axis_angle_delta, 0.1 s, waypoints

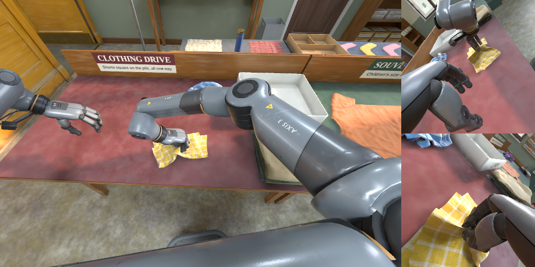R 510 32 34, 1 -1 -100, 19 -98 1, 0, tips 17 46 120, 24 58 125, 6 56 124, -13 53 121. L 552 361 151, 1 -8 -100, -13 99 -8, 55, tips 17 -11 124, 27 -82 125, 6 -83 125, -16 -83 121. Base. Head -8 53. Camera 124 -10 620, 60 -9 -80, -14 -99 0

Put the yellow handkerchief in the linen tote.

right position: 0.0 0.0 1.2; rotation: 0.99 -0.11 -0.11 0.4; thumb: 0.3 2.0 -1.0; index: -0.2 -1.8 -0.8; middle: 0.0 -0.8 -0.3; ring: 0.0 0.0 0.0
left position: -0.1 0.0 -0.1; thumb: 0.0 -0.1 0.0; index: 0.0 0.0 0.0; middle: 0.0 0.0 0.0; ring: 0.0 0.0 0.0
base: 0.0 0.0 0.0
head: -0.1 0.0
